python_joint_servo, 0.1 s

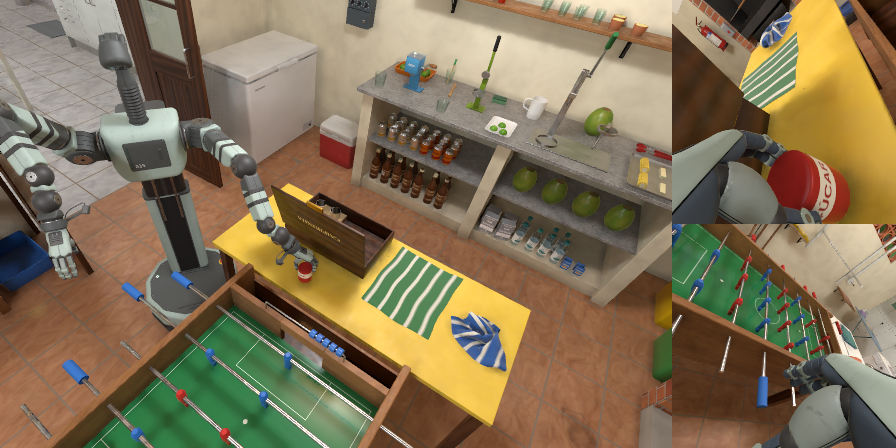R joints 156 28 16 117 28 -2 -18, 520 -247 318, 0 0 -100, 100 0 0, 81, tips 13 -10 103, 18 89 104, 3 90 105, -11 90 102. L joints 98 23 9 57 38 -8 29, 583 486 75, 0 0 -100, -34 -94 0, 51, tips 13 -9 105, 21 -73 105, 5 -72 105, -8 -35 47. Torso joints 808. Base. Camera 1456 173 1281, -63 31 -71, 36 93 8
right.servo_j([2.720, 0.496, 0.281, 2.038, 0.481, -0.026, -0.322])
right.gripper.move(0.081)
right.move_thumb(0.013, -0.010, 0.103)
right.move_index(0.018, 0.089, 0.104)
right.move_middle(0.003, 0.090, 0.105)
right.move_ring(-0.011, 0.090, 0.102)
left.servo_j([1.716, 0.397, 0.159, 0.999, 0.665, -0.145, 0.510])
left.gripper.move(0.051)
left.move_thumb(0.013, -0.009, 0.105)
left.move_index(0.021, -0.073, 0.105)
left.move_middle(0.005, -0.072, 0.105)
left.move_ring(-0.008, -0.035, 0.047)
torso.move(0.808)
base.move(0.000, 0.000, 0.000)

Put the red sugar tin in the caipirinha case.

right.servo_j([2.723, 0.498, 0.280, 2.043, 0.482, -0.024, -0.321])
left.servo_j([1.872, 0.467, 0.187, 1.281, 0.698, 0.029, 0.467])
left.gripper.move(0.037)
left.move_thumb(0.015, -0.037, 0.099)
left.move_index(0.019, -0.058, 0.104)
left.move_middle(0.005, -0.057, 0.102)
left.move_ring(-0.009, -0.036, 0.047)
